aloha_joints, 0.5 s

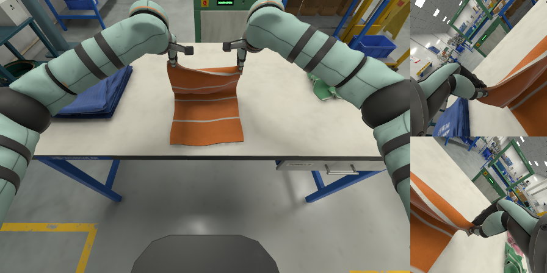R joints 84 41 -55 79 74 -90 80, 678 -116 970, 7 0 -100, 100 0 7, 1, tips 12 28 105, 16 42 105, 7 42 107. L joints 82 41 -51 88 66 -94 87, 666 99 989, 20 0 -98, -98 0 -20, 0, tips 13 -29 106, 18 -41 105, 3 -42 105. Torso joints 200. Base. Head 0 46. Camera 167 0 1307, 56 0 -83, 0 -100 0
[1.425, 0.713, -0.896, 1.533, 1.152, -1.637, 1.511, 0.00, 0.013, -0.029, 0.106, 0.018, -0.041, 0.105, 0.003, -0.042, 0.105, 1.474, 0.717, -0.959, 1.379, 1.289, -1.576, 1.403, 0.01, 0.012, 0.028, 0.105, 0.016, 0.042, 0.105, 0.007, 0.042, 0.107, 0.200, 0.000, 0.000, 0.000, 0.000, 0.798]

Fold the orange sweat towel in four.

[1.285, 0.766, -0.930, 1.787, 0.967, -1.666, 1.690, 0.00, 0.015, -0.054, 0.096, 0.016, -0.027, 0.099, 0.004, -0.037, 0.102, 1.366, 0.777, -0.985, 1.600, 1.162, -1.576, 1.557, 0.00, 0.015, 0.052, 0.096, 0.016, 0.030, 0.100, 0.005, 0.033, 0.101, 0.200, 0.000, 0.000, 0.000, 0.000, 0.796]
